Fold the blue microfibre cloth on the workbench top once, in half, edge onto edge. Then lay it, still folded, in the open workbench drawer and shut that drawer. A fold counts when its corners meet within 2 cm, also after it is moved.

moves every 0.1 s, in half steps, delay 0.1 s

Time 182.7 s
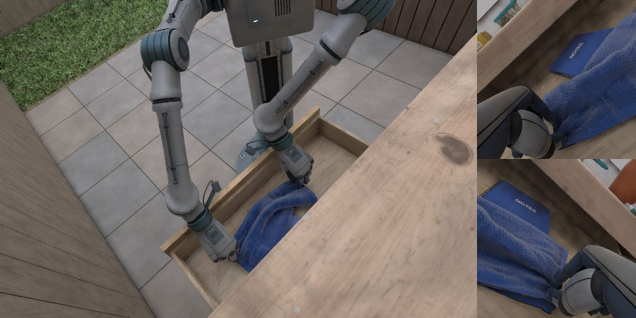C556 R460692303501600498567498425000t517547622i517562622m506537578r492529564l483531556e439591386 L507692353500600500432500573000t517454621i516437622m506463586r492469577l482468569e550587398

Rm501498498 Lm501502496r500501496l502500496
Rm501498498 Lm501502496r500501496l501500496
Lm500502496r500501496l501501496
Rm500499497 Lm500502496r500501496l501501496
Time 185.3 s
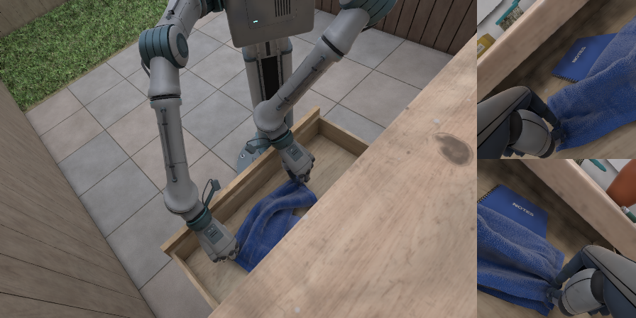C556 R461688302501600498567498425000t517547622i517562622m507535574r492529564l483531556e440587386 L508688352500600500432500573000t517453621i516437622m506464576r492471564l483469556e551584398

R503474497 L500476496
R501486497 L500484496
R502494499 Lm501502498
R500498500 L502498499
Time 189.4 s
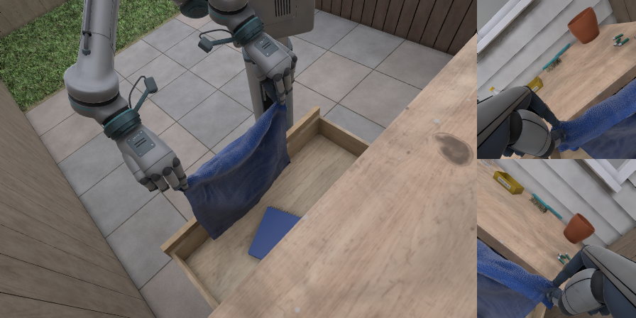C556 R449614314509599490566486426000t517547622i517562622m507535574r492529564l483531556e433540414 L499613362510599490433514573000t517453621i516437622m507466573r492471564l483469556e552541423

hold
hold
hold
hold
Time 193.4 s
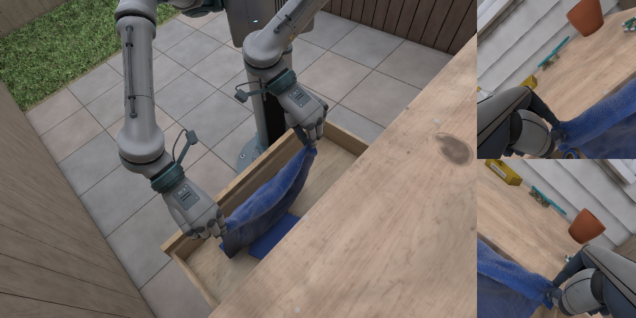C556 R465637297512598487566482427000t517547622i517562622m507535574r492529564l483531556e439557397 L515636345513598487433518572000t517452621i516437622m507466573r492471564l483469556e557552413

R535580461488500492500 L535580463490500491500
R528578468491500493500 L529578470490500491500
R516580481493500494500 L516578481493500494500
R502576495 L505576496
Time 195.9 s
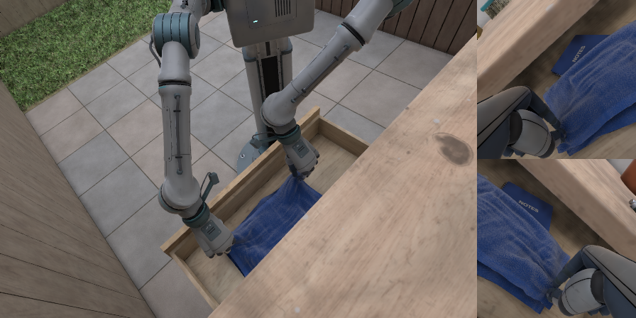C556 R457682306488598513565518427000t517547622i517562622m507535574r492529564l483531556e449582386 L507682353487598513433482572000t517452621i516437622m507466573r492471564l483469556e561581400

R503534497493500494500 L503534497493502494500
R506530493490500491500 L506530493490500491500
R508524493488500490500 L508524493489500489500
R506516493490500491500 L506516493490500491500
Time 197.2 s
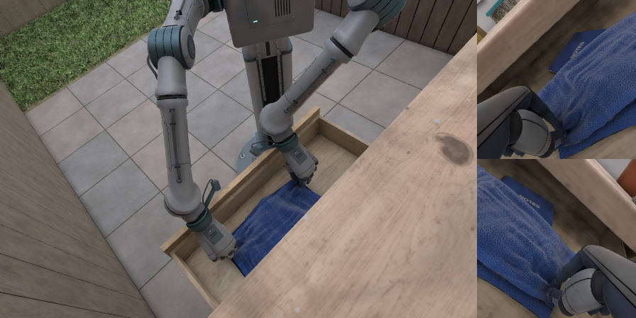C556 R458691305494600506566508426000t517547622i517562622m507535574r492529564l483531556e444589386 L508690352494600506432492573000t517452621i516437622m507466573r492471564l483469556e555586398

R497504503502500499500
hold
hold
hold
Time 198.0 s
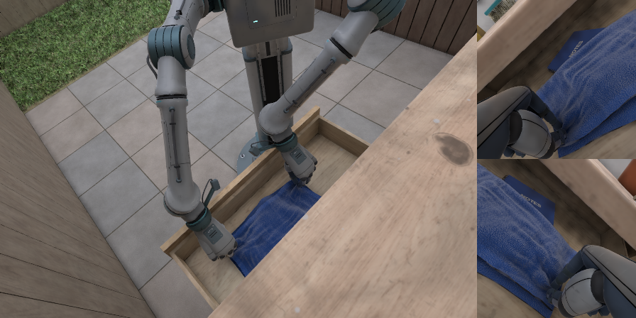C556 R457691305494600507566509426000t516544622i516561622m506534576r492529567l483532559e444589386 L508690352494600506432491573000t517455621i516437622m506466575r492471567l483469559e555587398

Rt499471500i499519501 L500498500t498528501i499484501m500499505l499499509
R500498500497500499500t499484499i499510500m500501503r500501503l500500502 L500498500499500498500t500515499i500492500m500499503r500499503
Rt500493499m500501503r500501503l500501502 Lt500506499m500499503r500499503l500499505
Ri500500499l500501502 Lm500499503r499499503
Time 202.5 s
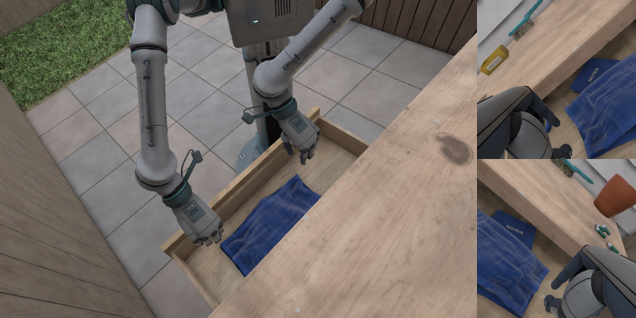C556 R456660306498600503567504426000t515537622i516562622m506536587r492532578l482532570e442565392 L509660354496600505432493573013t515475622i515430623m506464587r491469578l482467570e561566405

Rt500501500i500498500m499500500r499500500l500500501
R499500503498504501500t500502499i501497499m500500499r500500499l500500501 L501496502
R496498506496510500500t500501500i500499500m500499497r500499497l501500498 L504490505
R491494510493518498500t501506498i501494499m501498496 L510480509
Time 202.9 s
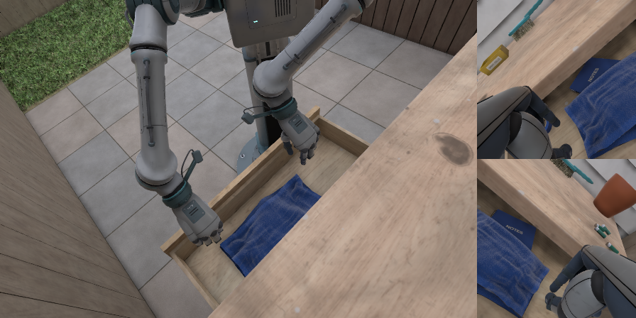C556 R455660306498600502566503425000t516539621i517556621m506536586r491531578l482532570e442565393 L509659354496600505432493573013t515475622i515430623m506464587r491469578l482467570e561566405

R486494514492526497500t501509496i501491497m500498496r500499496l502499496 L514474514
R484494519490532495500t499497502i499503501m500501502r500501502l500501502 L516470515
R482494520490534495500t499497502l500501502 L516468515
R482494520490534495500 L517466517
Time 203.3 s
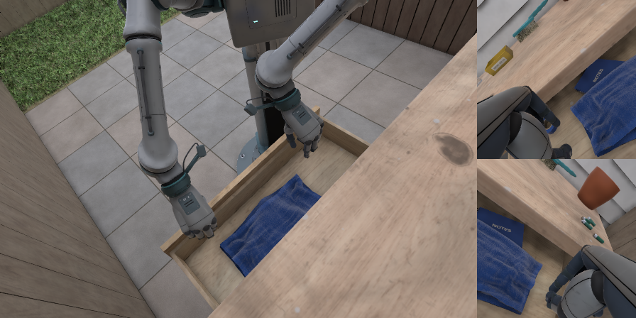C556 R453659309500600497551497414000t516541621i517553620m506535584r492531575l483531566e438558397 L512654357496600505432493573013t515475622i515430623m506464587r491469578l482467570e565562407

R482496520488534496500m500500502l500501502 L517466517e528484517
R480498520490536495500l500500502 L516466515e529484519
R481498522490536495500 L516466515
R482496520490534495500e395544533 L516466515500500500500
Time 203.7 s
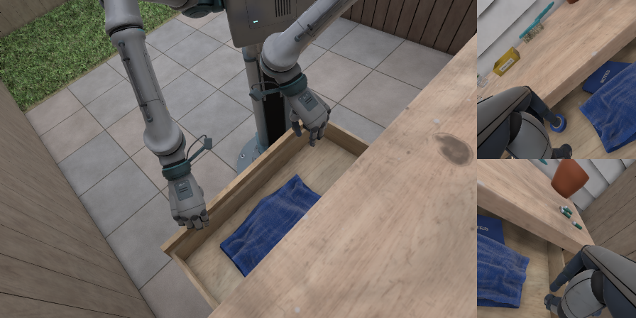C556 R449658313501599489527489404000t515538622i516557621m506536586r492532578l482532569e422556403 L515647360495600505432493573013t515475622i515430623m506464587r491469578l482467570e570558411

R480496520488534496500l500500501 L516468515
R482502530484528497500 L514474514
R486510542480522499500 L511480511
R484520555474514499500 L506488504
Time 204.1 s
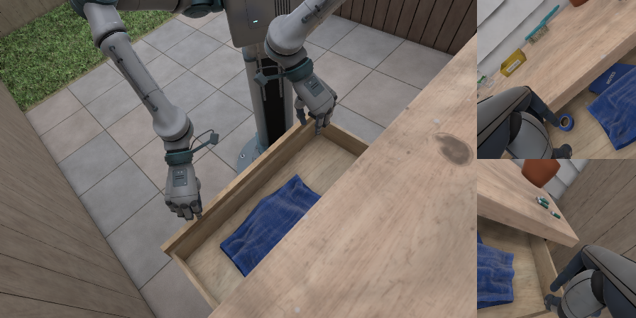C556 R445657319500598479503479402000t515538623i516558621m506536586r492532578l482532570e403565410 L519640363495600505432493573013t515475622i515430623m506464587r491469578l482467570e575554416

R486530565468508501500
R488536571467504502500 L500500500
R489536573465502503500
R496540568464498501500
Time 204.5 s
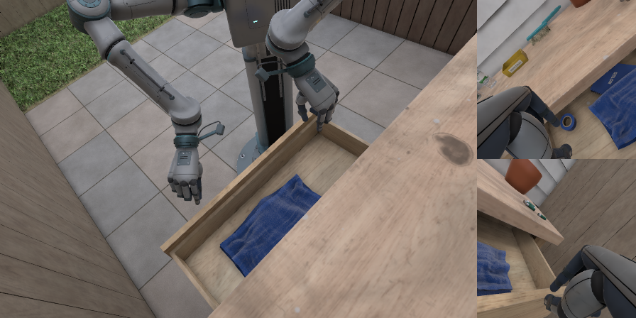C556 R442662331497591458495458409000t515538623i516558621m506536587r492532578l482532570e391576418 L520638364495600505432493573013t515475622i515430623m506464587r491469578l482467570e576553417

R506548560466494500500
R513556546470488501500
R524562534470482501500
R531564527470478501500
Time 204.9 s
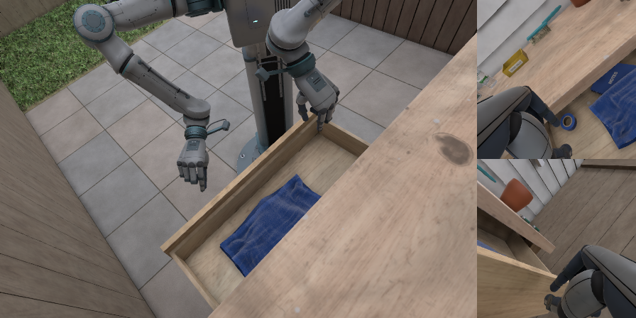C556 R443670343499577436498436423000t515538623i516558621m506536587r492532578l482532570e389588418 L520638364495600505432493573013t515475622i515430623m506464587r491469578l482467570e576553417

R533564524471476498500
R534556515473478497500
R537546503478482498500
R540528483484486497500
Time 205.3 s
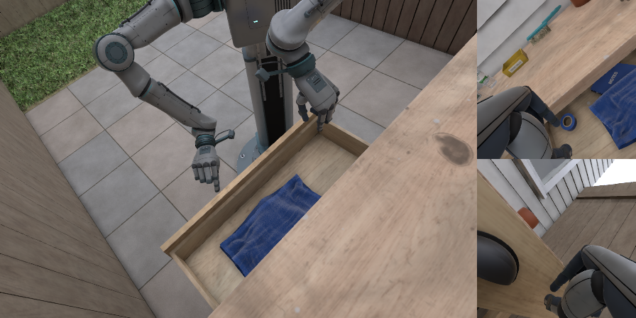C556 R450683347511561421508421440000t515538623i516558621m506536587r492532578l482532570e398601406 L520638364495600505432493573013t515475622i515430623m506464587r491469578l482467570e576553417

R542516465489488498500
R546508453491490499500
R555504443494490500500
R564502433496490500500i499505501e546516474
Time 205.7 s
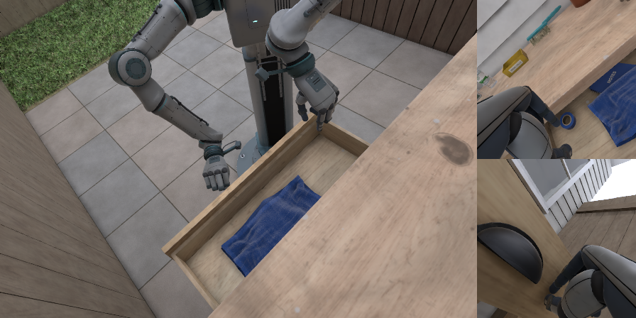C556 R458687341519552417511415449000t515538623i517553620m506536587r492532578l482532570e406608400 L519638364496600505432494573013t515475622i515430623m506464587r491469578l482467570e576553417

R567502430496490500500i499506501 L503502497
R564502433496490500500i499507502
R563500434496490500500i499507501
R563498434496490500500
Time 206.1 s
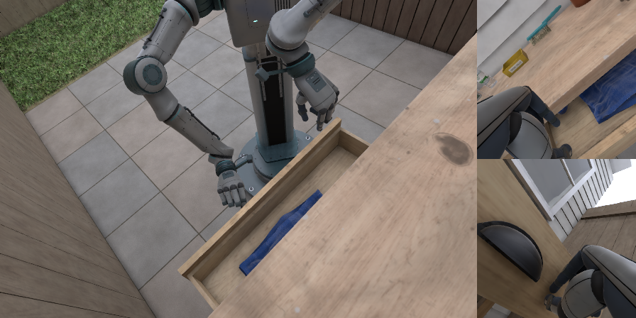C556 R471687327526548416514412454000t515538623i517555620m506536587r492532578l482532570e417612394 L520638364496600505432493573013t515475622i515430623m506464587r491469578l482467570e576553417

R564498431496490500500i499508501
R566498430495490498500 L504502499
R564498433495490498500i499510502
R563498434496492500500i499511502
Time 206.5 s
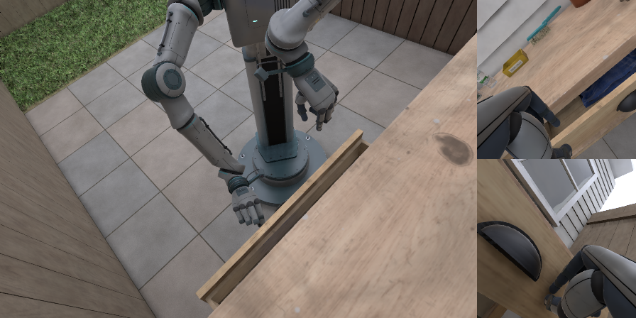C556 R484687314533544417515410458000t515538623i517554620m506536587r492532578l482532570e429616391 L519638364496600505432493573013t515475622i515430623m506464587r491469578l482467570e576553417

R561498434496492500500
R555496443496492500500i499512502
R546496453498494501500i498512502
R535496461i498512502
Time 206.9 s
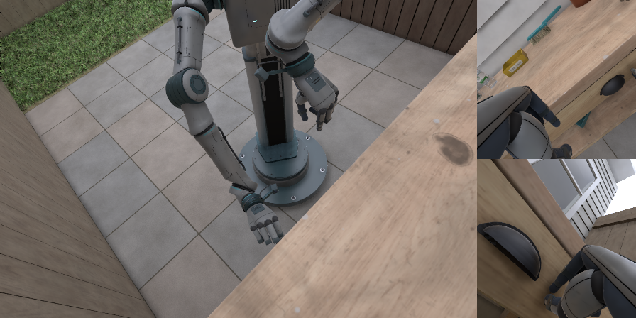C556 R496688301539541417517409463000t515538623i517555621m506536587r492532578l482532570e443624391 L519638364496600505432493573013t515475622i515430623m506464587r491469578l482467570e576553417

R525494471
R521496475500498500500i499512501
R519496476
R514496482i499509502
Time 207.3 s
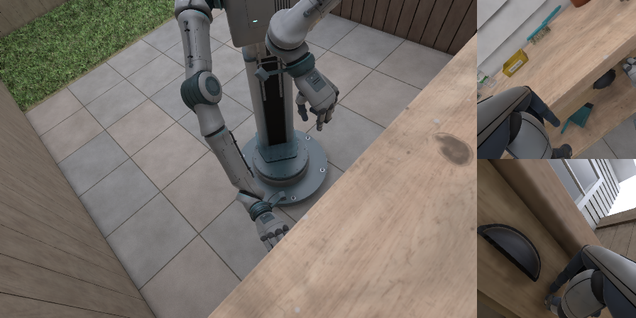C556 R502688295541541418518409463000t515538623i517557621m506536587r492532578l482532570e450629393 L519638364496600505432493573013t515475622i515430623m506464587r491469578l482467570e576553417

R508498488i499505501
R503500492i500498500
hold
Ri500499499
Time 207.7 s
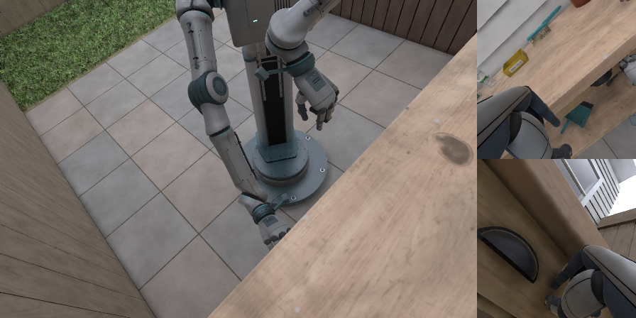C556 R503687293541540418517408464000t515538623i516561622m506536587r492532578l482532570e453631395 L519638365496600505432493573013t515475622i515430623m506464587r491469578l482467570e576553417

Ri500499499
Ri501498499
Ri501496499
Ri501495499
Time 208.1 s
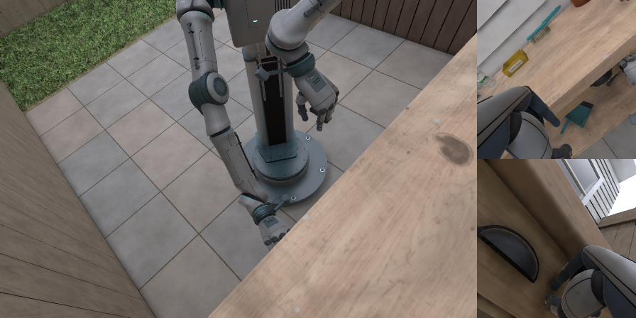C556 R504687293541540418517408464000t515538623i517558620m506536587r492532578l482532570e454632395 L520638364495600505432493573013t515475622i515430623m506464587r491469578l482467570e576553417

Ri501494499
Ri500499500
Ri499503501
Ri499505502
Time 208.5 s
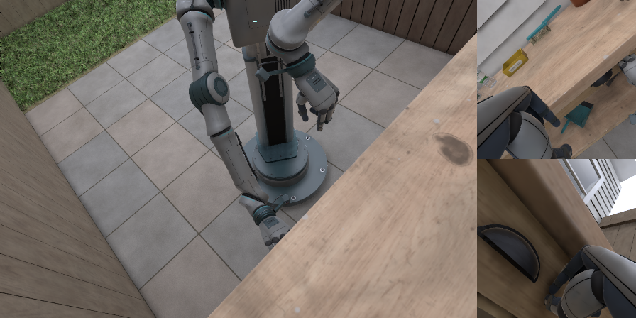C556 R504687292541541418518409463000t515538623i518552619m506536587r492532578l482532570e454632395 L520638364495600505432493573013t515475622i515430623m506464587r491469578l482467570e576553417

hold
hold
R503498497
Ri500503500
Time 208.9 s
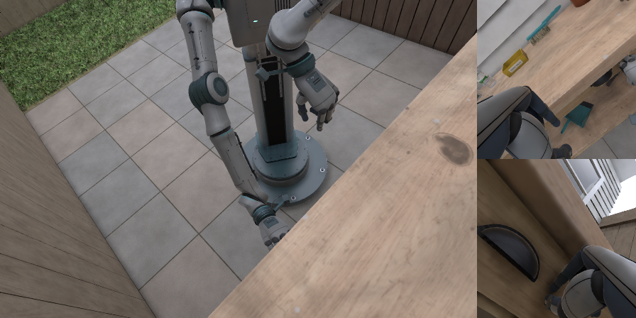C556 R504687293541541418518409463000t515538623i517556621m506536587r492532578l482532570e454631395 L520638364495600505432493573013t515475622i515430623m506464587r491469578l482467570e576553417

R505500496i499504501
R507502495i499505501
Ri499506502
Ri499508502
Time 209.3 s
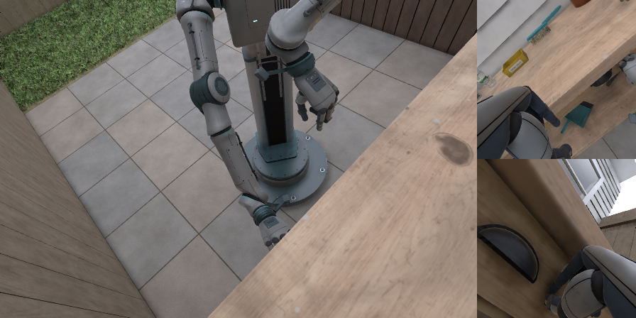C556 R504687292541540418518409464000t515538623i517553620m506536587r492532578l482532570e454632395 L519638364496600505432493573013t515475622i515430623m506464587r491469578l482467570e576553417

R505502496
Ri499509502
R505502496i499510502
R501502502i498511502
R491502510t500496499i498516502 Lt500505500i500495500
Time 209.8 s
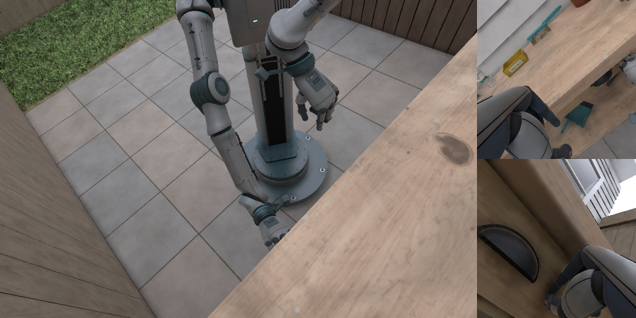C556 R504687292541541418518409464000t515538623i517555621m506536587r492532578l482532570e454632395 L519638364496600505432493573013t515475622i515430623m506464587r491469578l482467570e576553417

R476500526t500484500i497528502 Lt500515501i500485500
R457498544t500472500i499533498e434456478 Lt500514500
R442494561t500475500i500518499e418450482
R436492567500498500500t500486499i501504500
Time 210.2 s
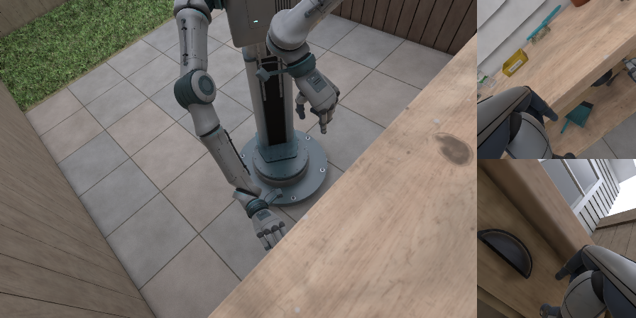C556 R497687300540541418518409463028t515519623i514587622m506536587r492532578l482532570e446625391 L520639364495600505432493573032t515488622i515417623m506464587r491469578l482467570e576553417

R436492569
R441494563i500496501 L502500499i500499500
R456496547i500498500
R473498530
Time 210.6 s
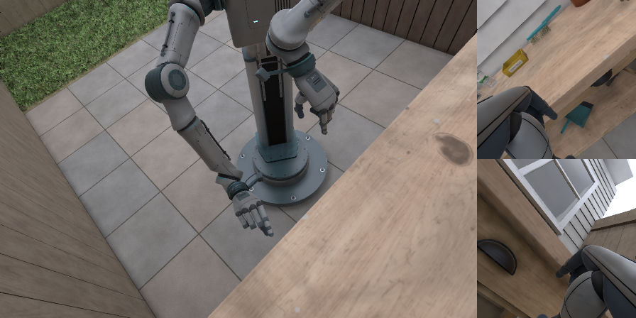C556 R484685314540541418518409463035t515510622i515586623m506536587r492532578l482532570e430616390 L520638364495600505432493573035t515490622i515416623m506464587r491469578l482467570e576553417

R486500514
R495500504
hold
hold
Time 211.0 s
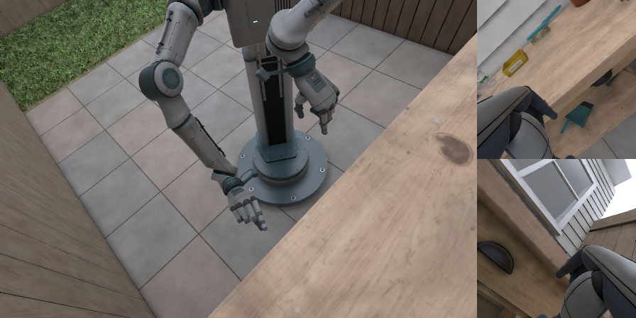C556 R482685316541541418518409463035t515510622i515585623m506536587r492532578l482532570e426614391 L520638364495600505432493573035t515490622i515415623m506464587r491469578l482467570e576553417

hold
hold
hold
hold
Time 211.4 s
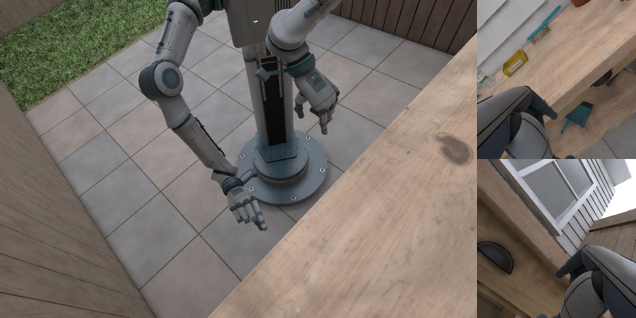C556 R482685316541541418518409463035t515510622i515585623m506536587r492532578l482532570e426614391 L520638364495600505432493573035t515490622i515415623m506464587r491469578l482467570e576553417

hold
hold
hold
hold
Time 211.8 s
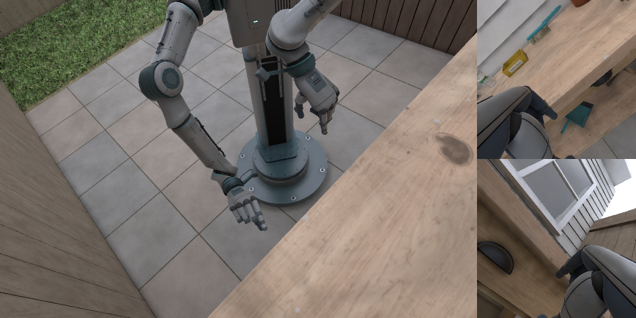C556 R482685316541541418518409463035t515510622i515585623m506536587r492532578l482532570e426614391 L520638364495600505432493573035t515490622i515415623m506464587r491469578l482467570e576553417

done
